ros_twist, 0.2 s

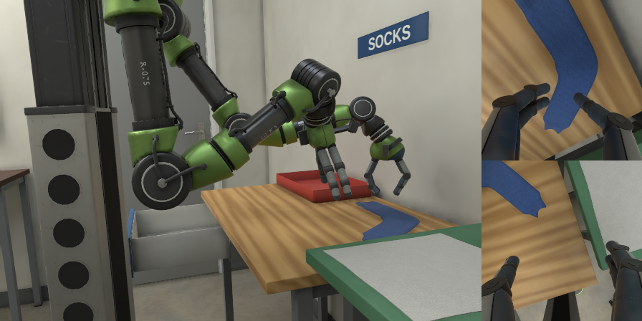R 449 -109 966, 21 -2 -98, -9 -100 0, 126, tips 0 -75 145, 12 74 146, -12 74 147. L 678 86 896, 0 0 -100, 84 -54 0, 35, tips 0 26 145, 12 -26 147, -12 -25 146. Base. Camera 185 -858 1131, 8 99 -13, 99 -9 -5

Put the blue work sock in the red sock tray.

right_twist: {linear: {x: 0.009, y: -0.001, z: -0.005}, angular: {x: 0.00, y: 0.00, z: 0.00}}
right_gripper: {position: 0.126}
right_thumb: {thumb_x: 0.000, thumb_y: 0.000, thumb_z: 0.000}
right_index: {index_x: 0.000, index_y: 0.000, index_z: 0.000}
right_middle: {middle_x: 0.000, middle_y: 0.000, middle_z: 0.000}
left_twist: {linear: {x: 0.008, y: -0.001, z: -0.022}, angular: {x: 0.00, y: 0.00, z: 0.00}}
left_gripper: {position: 0.035}
left_thumb: {thumb_x: 0.000, thumb_y: 0.000, thumb_z: 0.000}
left_index: {index_x: 0.000, index_y: 0.000, index_z: 0.000}
left_middle: {middle_x: 0.000, middle_y: 0.000, middle_z: 0.000}
cmd_vel: {linear: {x: 0.000, y: 0.000}, angular: {z: 0.00}}
